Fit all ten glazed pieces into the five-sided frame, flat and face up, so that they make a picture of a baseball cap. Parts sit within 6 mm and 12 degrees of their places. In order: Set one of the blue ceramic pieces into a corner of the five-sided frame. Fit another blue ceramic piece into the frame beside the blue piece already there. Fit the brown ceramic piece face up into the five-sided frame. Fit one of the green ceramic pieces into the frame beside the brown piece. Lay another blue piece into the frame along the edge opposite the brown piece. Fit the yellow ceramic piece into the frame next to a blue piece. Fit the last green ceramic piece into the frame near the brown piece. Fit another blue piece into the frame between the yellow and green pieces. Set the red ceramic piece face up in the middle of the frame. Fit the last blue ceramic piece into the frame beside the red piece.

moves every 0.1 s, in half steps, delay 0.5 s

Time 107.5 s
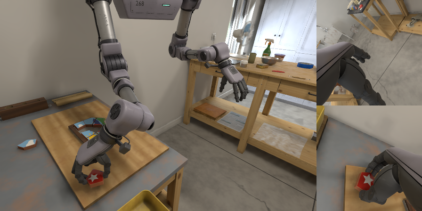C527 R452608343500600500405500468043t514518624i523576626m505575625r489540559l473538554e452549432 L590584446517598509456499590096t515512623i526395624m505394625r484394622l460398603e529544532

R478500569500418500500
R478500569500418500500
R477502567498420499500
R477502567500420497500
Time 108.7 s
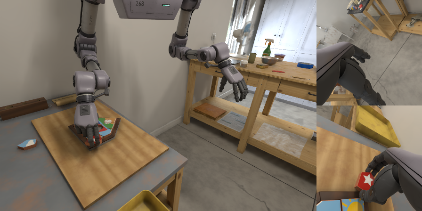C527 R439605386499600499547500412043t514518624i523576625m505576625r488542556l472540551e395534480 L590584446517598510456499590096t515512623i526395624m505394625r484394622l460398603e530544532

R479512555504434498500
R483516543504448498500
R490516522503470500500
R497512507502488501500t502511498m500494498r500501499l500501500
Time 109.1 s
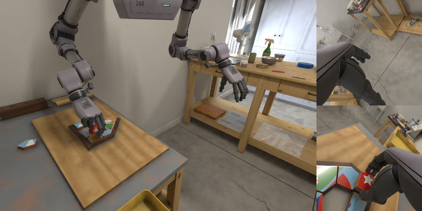C527 R435606399499600499585500448043t514518624i523576625m505576625r488542556l472540551e378522475 L590584446517598509456499590096t515512623i526395624m505394625r484394622l460398603e530544532

hold
R497502500
R497500500501500498500
hold
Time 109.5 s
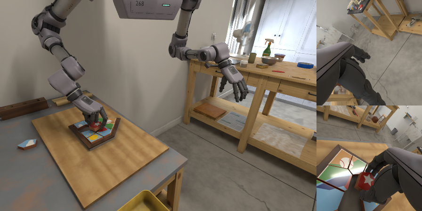C527 R431608412500600499600500494043t514518624i523576625m505576625r488542556l472540551e369514466 L590584446517598509456499590096t515512623i526395624m505394625r484394622l460398603e529544532

hold
hold
R500502500500496500500
R498502499500494500500
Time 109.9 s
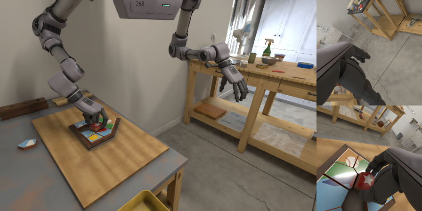C527 R431609413500600500600500500043t515518624i523576625m505575625r488543556l472540551e370516466 L590584446517598509456499590096t515512623i526395624m505394625r484394622l460398603e529544532

R498506499500496500500
R500510500500498497500
R499508502500500490500
R497506500500502484500
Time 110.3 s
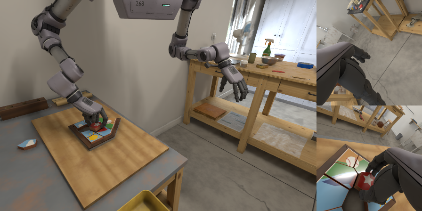C527 R431609413500600500600500500043t515518624i523576625m505575625r488543556l472540551e369515465 L590584446517598509456499590096t515512623i526395624m505394625r484394622l460398603e529544532

R493506499501502483500
R496504499501502486500
hold
R500500500500500497500
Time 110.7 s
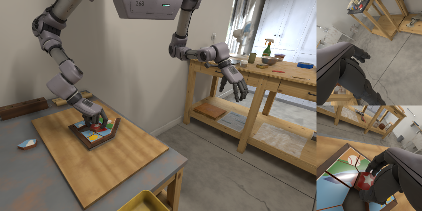C527 R431611413502600500600498503043t515518624i523576625m505575625r488543556l472540551e370516465 L590584446517598510456499590096t515512623i526395624m505394625r484394622l460398603e529544532

hold
hold
Rt500507499i500497499m500497499
Rt500501500i500499500m500499500
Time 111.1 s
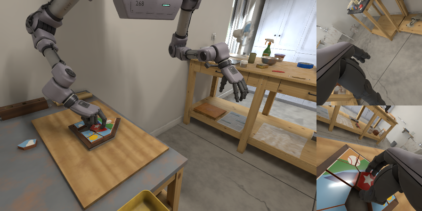C527 R430612413513599500599487502043t515518624i523576625m505575625r488543556l472540551e367514461 L590584446517598509456499590096t515512623i526395624m505394625r484394622l460398603e529544532

Rt500499500i500501500m500501500
hold
Rt500499500i500501500m500501500
Ri500501500m500501500
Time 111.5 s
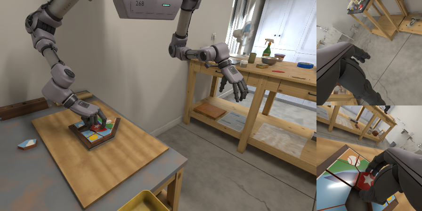C527 R430612413514599500599486502043t515518624i523576625m505576625r488543556l472540551e367513460 L590584446517598509456499590096t515512623i526395624m505394625r484394622l460398603e529544532

Rt500498500i500502500m500502500
Rr500498504l500498504
R500498500r500497506l501497505
R500492500r500498507l501498506
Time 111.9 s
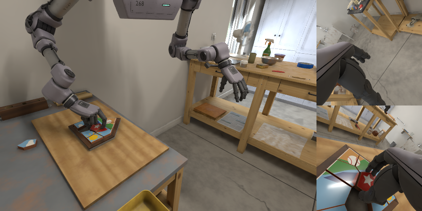C527 R430612413514599500599486502046t515516624i523577625m505577625r488543556l472540551e367513460 L590584446517598509456499590096t515512623i526395624m505394625r484394622l460398603e529544532

R500482500r500499506l500499505
R500474500r500500504
R500470500r500500503
R500470500
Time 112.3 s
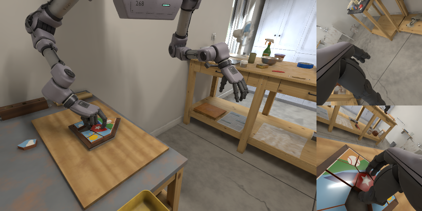C527 R430612413514599500599486502049t515514624i523579625m505579625r488542558l472539553e367513460 L590584446517598509456499590096t515512623i526395624m505394625r484394622l460398603e529544532

R500476500
R500488500
hold
hold
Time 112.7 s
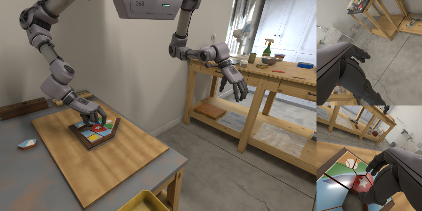C527 R430607413514599500599486502050t515514624i523579625m505579625r489540565l473538559e363507457 L590584446517598509456499590096t515512623i526395624m505394625r484394622l460398603e529544532

hold
R502500481500510500500t500498500i500503500m500503500
R506500461500524500500t500494500i501506500m500507500
R507500434500544503500t500491500i501509500m500509500
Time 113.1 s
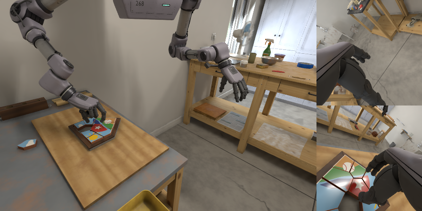C527 R430603413514599500599486502050t515514624i523579625m505579625r489540566l473538559e361503454 L590584446517598509456499590096t515512623i526395624m505394625r484394622l460398603e529544532

R506502415500558503500t500491500i501508500m500508500
R504502411500566503500m500505500
R498502419500566503500
R491502428500566503500
R486502435499568504500
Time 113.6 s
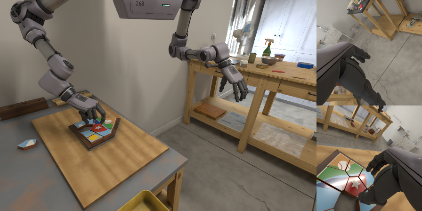C527 R431603408514599499599486494055t515512624i524582625m505582625r489540566l473538559e361504454 L590584446517598509456499590096t515512623i526395624m505394625r484394622l460398603e529544532

R478502444502568504500
R474504453502568504500
R463504463500568503500
R457504471500570503500
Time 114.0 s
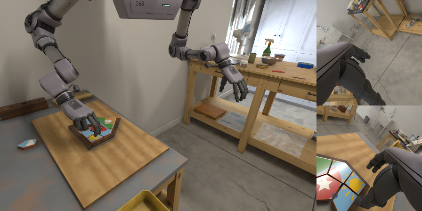C527 R431604390510599495586489450071t515504624i524589625m505590625r489540566l473538559e368515461 L590584446517598509456499590096t515512623i526395624m505394625r484394622l460398603e529544532

R444504481503574503500
R433502487503578503500
R420502500503580503500
R413502512502580501500
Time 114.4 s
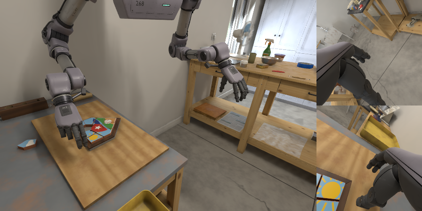C527 R426604378505600494552492415071t515503624i524590625m505590625r489540566l473538559e378525468 L590584446517598509456499590096t515512623i526395624m505394625r484394622l460398603e529544532

R399504527502582501500
R389504539504582501500
R379504555506582499500
R373506565504582498500
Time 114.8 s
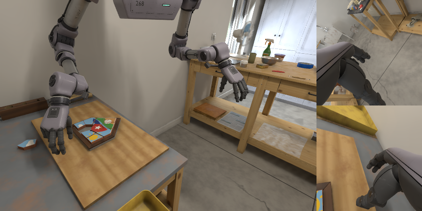C527 R414605373501600495501495400071t515503624i524590625m505590625r489540566l473538559e383528470 L590584446517598509456499590096t515512623i526395624m505394625r484394622l460398603e529544532

R379512567503572500500
R395518564503558500500
R433518541502536501500
R468514521502518501500
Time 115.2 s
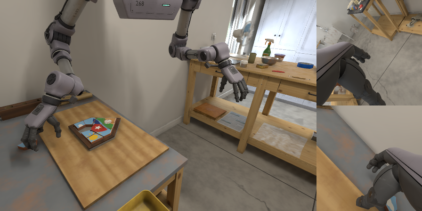C527 R394606379499600497444497417071t515503624i524590625m505590625r489540566l473538559e378524469 L590584446517598509456499590096t515512623i526395624m505394625r484394622l460398603e530544532

R491508508
hold
hold
hold
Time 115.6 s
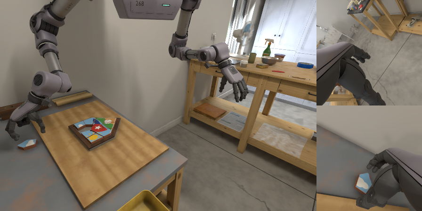C527 R368608393501600499409500459071t515503624i524590625m505590625r489540566l473538559e367511466 L590584446517598509456499590096t515512623i526395624m505394625r484394622l460398603e530544532

R502506488
R503514480
R504524475
R502528478
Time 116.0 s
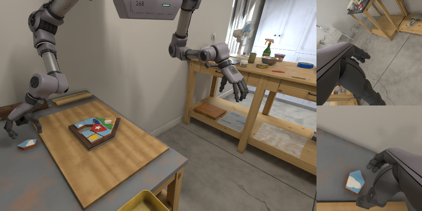C527 R365610395500600500407500463071t515503624i524590625m505590625r489540566l473538559e367512466 L590584446517598509456499590096t515512623i526395624m505394625r484394622l460398603e529544532

R501530486
R499526494
R499522502
R499514502
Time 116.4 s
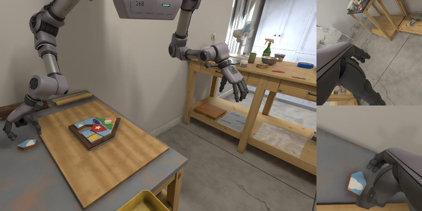C527 R366611393500600500407500463071t515503624i524590625m505590625r489540566l473538559e369514465 L590584446517598509456499590096t515512623i526395624m505394625r484394622l460398603e529544532

hold
hold
R500500500
hold
